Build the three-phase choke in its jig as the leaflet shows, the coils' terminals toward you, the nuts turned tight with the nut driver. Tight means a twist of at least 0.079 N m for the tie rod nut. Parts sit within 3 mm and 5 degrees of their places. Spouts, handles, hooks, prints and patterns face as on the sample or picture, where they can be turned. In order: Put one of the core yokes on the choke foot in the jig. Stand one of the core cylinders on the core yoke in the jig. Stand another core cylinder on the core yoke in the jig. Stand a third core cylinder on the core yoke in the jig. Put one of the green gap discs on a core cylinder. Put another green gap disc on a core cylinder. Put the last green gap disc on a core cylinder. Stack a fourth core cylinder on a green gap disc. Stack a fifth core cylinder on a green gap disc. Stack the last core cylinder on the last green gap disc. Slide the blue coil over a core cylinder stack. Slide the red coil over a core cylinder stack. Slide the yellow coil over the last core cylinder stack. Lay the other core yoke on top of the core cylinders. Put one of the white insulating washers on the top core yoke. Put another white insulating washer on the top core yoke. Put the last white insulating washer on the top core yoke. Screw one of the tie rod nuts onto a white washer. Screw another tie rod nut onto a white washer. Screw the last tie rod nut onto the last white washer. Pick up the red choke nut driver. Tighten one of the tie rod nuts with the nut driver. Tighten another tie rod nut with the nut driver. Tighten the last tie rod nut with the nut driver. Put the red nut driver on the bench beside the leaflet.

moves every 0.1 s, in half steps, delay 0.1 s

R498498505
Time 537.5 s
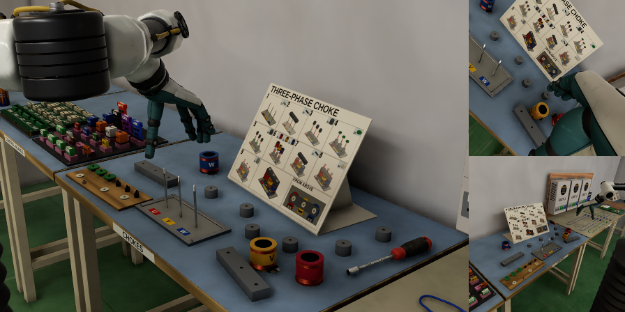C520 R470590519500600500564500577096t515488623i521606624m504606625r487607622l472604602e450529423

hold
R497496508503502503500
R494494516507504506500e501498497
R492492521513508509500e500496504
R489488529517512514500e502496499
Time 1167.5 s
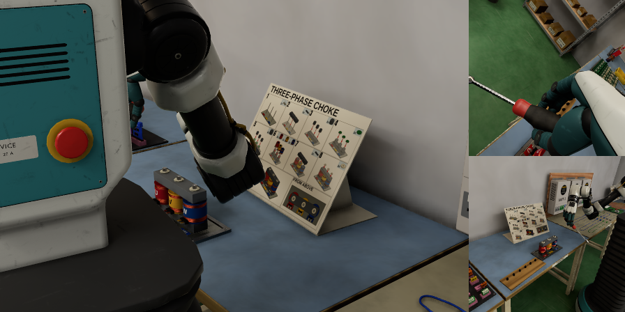C520 R441592561494600504412493548021t516525623i524564625m506558625r490544555l478542550e496591492

hold
hold
hold
B500500497
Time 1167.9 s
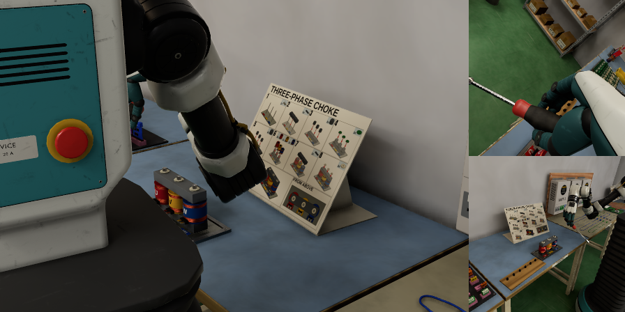C520 R441592561493600504412492548021t515525623i524564625m506558625r490544555l478542550e496591492

B501499489
B501499476
B502498463
B502498452
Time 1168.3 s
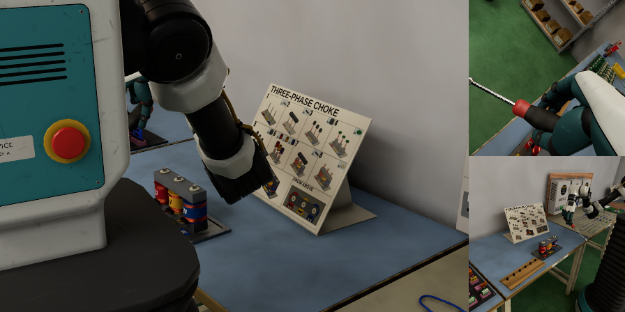C520 R448592561494600504415492552021t515525623i524564625m506558625r490544555l478542550e499591490

B502497443
B502496435
B503496429
B504496424
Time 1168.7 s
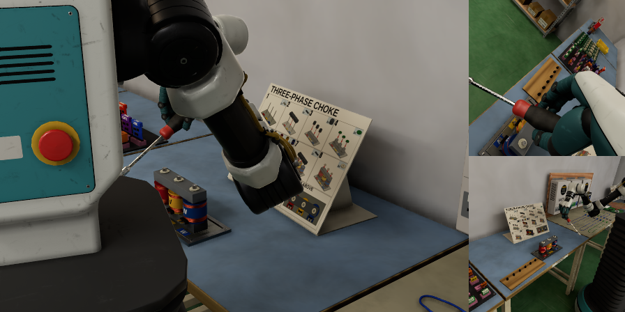C520 R473592558495600505425492566021t515525623i524564625m506558625r490544555l478542550e510591480

B504496422
B503496423
B503496424
B503496429
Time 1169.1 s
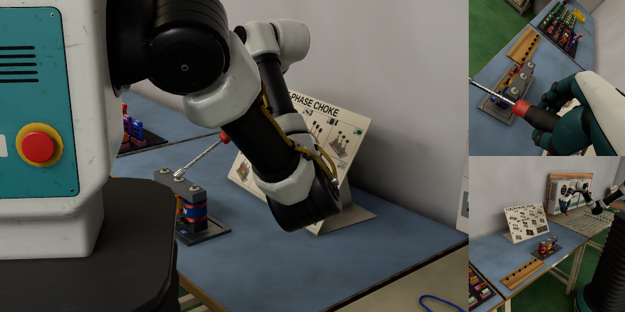C520 R508592547496600507444492583021t515525623i524564625m506558625r490544555l478542550e525591460

B503496434
B502497443
B502498452
R496496500 B501498464
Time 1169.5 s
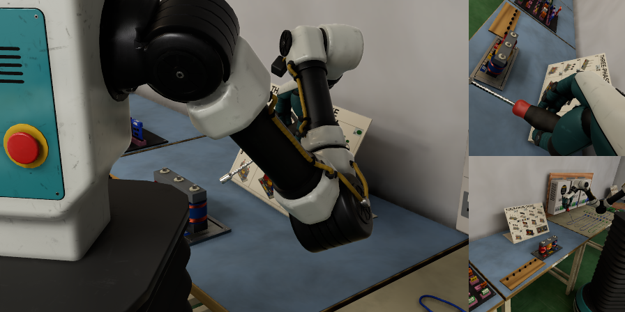C520 R528592535497600507458492591021t515525623i524564625m506558625r490544555l478542550e531591448

B501499477
B501500490
hold
hold
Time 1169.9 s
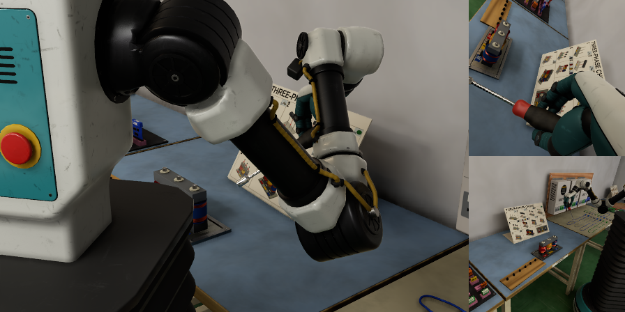C520 R535592530498600507464492593021t515525623i524564625m506558625r490544555l478542550e532591441

hold
hold
R506512499499508507500
R517532503498518514500
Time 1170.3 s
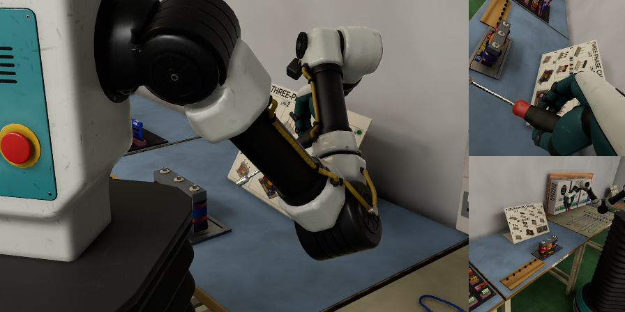C520 R535592530497600507464492593021t515525623i524564625m506558625r490544555l478542550e532591441

R528556505498524519500
R534574507498526521500
R538586507499526522500
R541592508499526522500
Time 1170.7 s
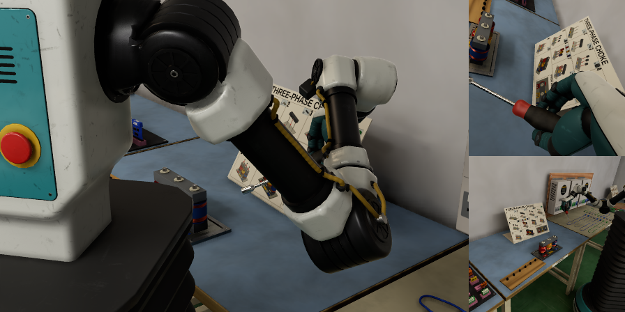C520 R541606531484599507482490598021t515525623i524564625m506558625r490544555l478542550e534592435

R541596508501526522500
R538598507502526519500
R537596505504526518500
R536596506505526520500
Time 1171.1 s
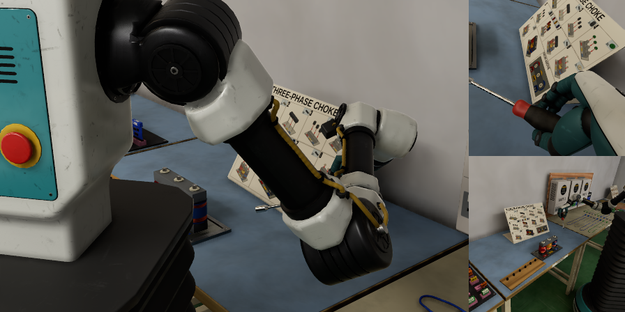C520 R549626533471595511502489599021t515525623i524564625m506558625r490544555l478542550e533593431

R536592506505526520500
R531584506506524519500
R524564504507520515500
R514540502505516511500
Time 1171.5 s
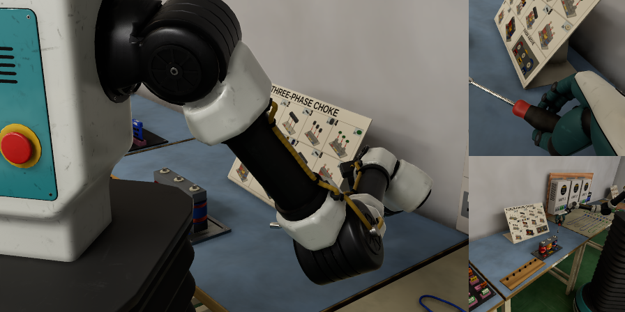C520 R556646535460589521521487597021t515525623i524564625m506558625r490544555l478542550e531594433

R506518499
hold
hold
hold
R497510499502504499500
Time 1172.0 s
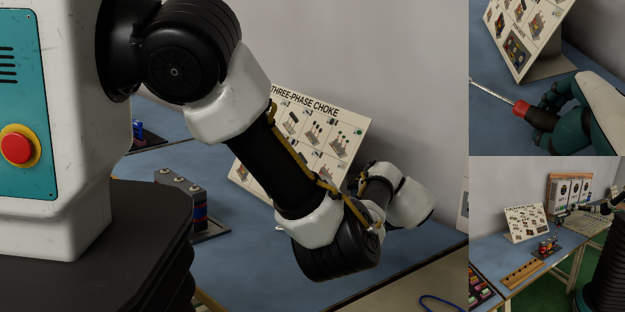C520 R558650535458588524527486595021t515525623i524564625m506558625r490544555l478542550e530595434

R496524500503506501500
R495530498501506502500
R497524499
R497518499
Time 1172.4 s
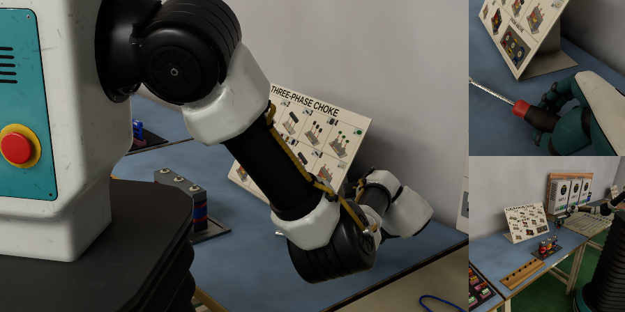C520 R558654535459587526530486594021t515525623i524564625m506558625r490544555l478542550e529595435

R497510499
hold
hold
Rt499519495i498489497m500495498
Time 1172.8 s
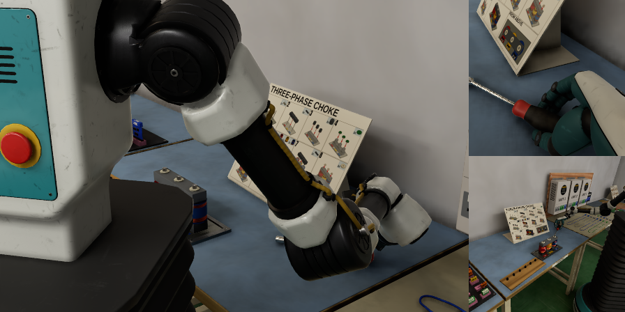C520 R558657535459587526530486594021t515525623i524564625m506558625r490544555l478542550e528595436

Rt500506499i499496499m500498499
Rt500499500i500501500m500501500
Rt500497500i500503500m500503500
Rt499495500i500504500m500505500
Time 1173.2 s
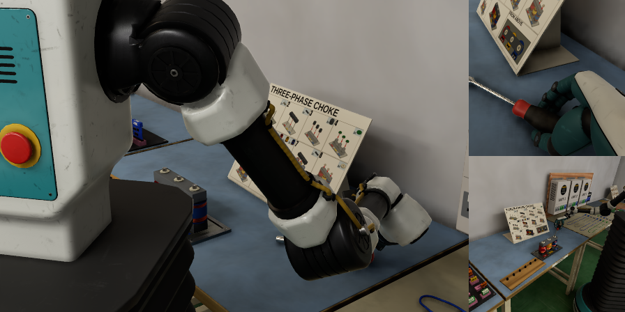C520 R558657535459587526530486594024t516524624i524566625m507560625r490544555l478542550e528595436

Rt499490500i500510500m500518499r500498504l500499503
Rt498489500i500508500m500518499r500497506
Rt498489501m500510500r500499504l501498506
Rt497491501m500501501r500497504l501499503
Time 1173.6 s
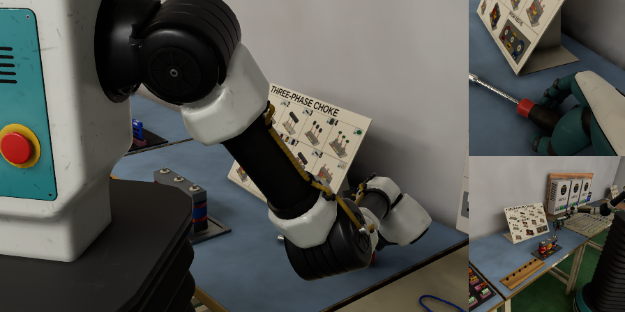C520 R558657535459587526530486594043t516518623i523575625m507577624r490541560l478541553e528595436

Rt497492501r500498504
Rl500500502
Rr500500502
Rt497494501r500501502
Rt496494501l500500502
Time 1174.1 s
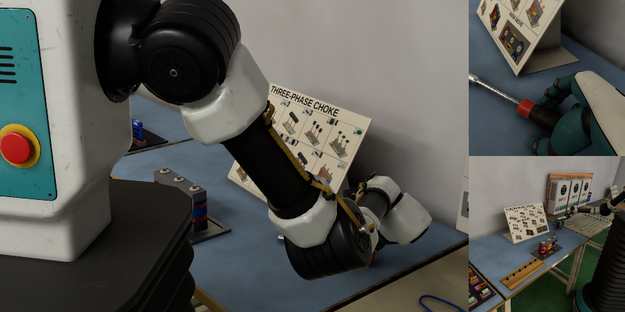C520 R558657536459587526530486594045t516515624i523575625m507576625r490540565l478540558e528595436

hold
R497500497t496494500
R497490497
R497472497
R499446498t498498499
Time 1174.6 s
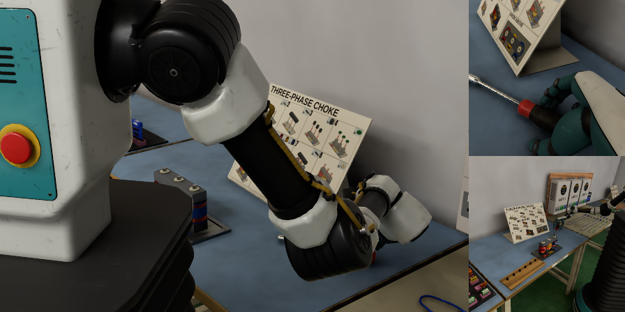C520 R557656535459587526530486594050t513511625i523575625m507576625r490540566l478539559e528595436

R498424501t501507500
R497416499t502508500
R497416499
R497434499t502503500
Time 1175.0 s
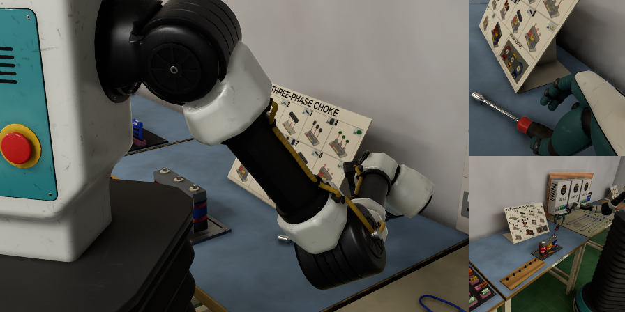C520 R558639535459587526530486594044t514517625i523575625m507576625r490540566l478539559e532594429

R497452499
R497474499
R498488501
hold
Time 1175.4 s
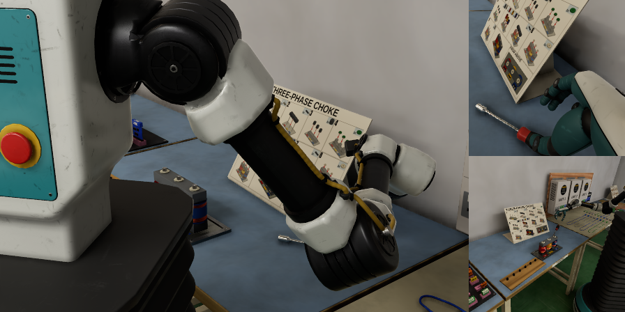C520 R558633535459587526530486594043t515518625i523575625m507576625r490540566l478539559e534593428

hold
hold
R497496499
hold
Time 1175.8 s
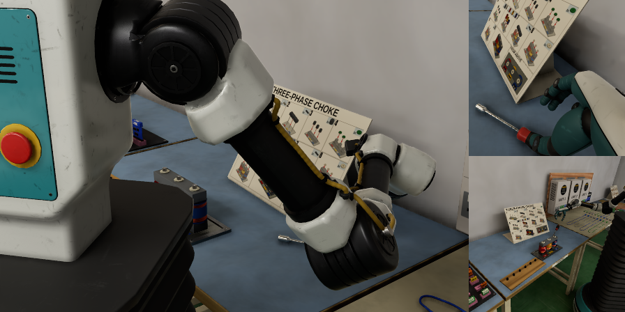C520 R558633535459587526530486594043t515518625i523575625m507576625r490540566l478539559e534593428

hold
hold
hold
hold
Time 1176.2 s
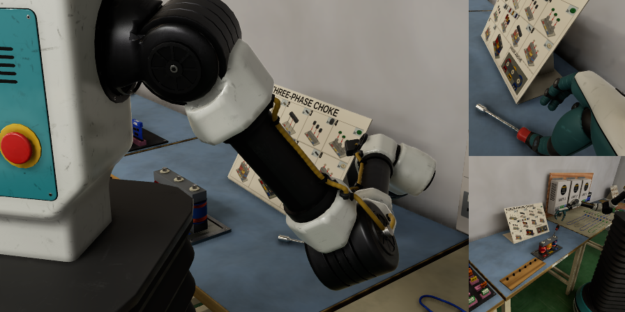C520 R558633535459587526530486594043t515518625i523575625m507576625r490540566l478539559e534593428

done
